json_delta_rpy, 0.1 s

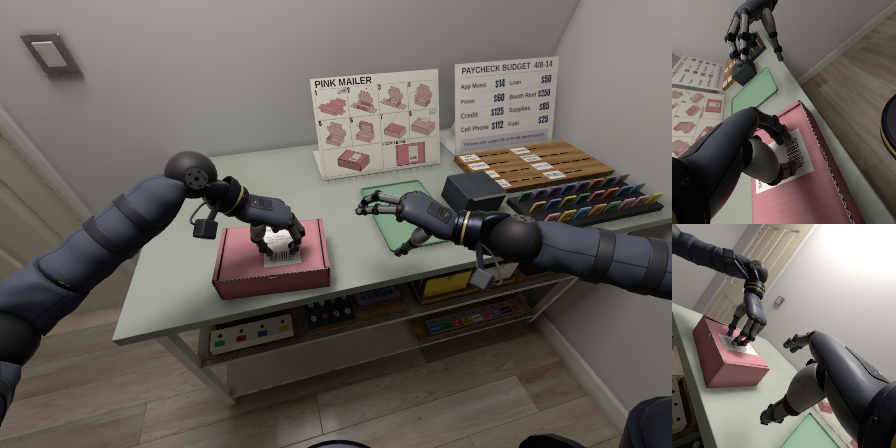R 478 -178 944, 44 50 -74, 49 56 67, 96, tips 15 -12 123, 23 105 124, 6 107 125, -10 40 66, -22 39 60. L 516 23 892, 1 -2 -100, -5 100 -2, 31, tips 15 -24 124, 24 -70 125, 6 -70 125, -10 -40 66, -21 -39 59. Base. Head -12 45. Camera 131 -16 1329, 70 -14 -70, -20 -98 0

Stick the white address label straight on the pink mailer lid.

{"left": {"position": {"x": -0.7, "y": 0.3, "z": -4.8}}}
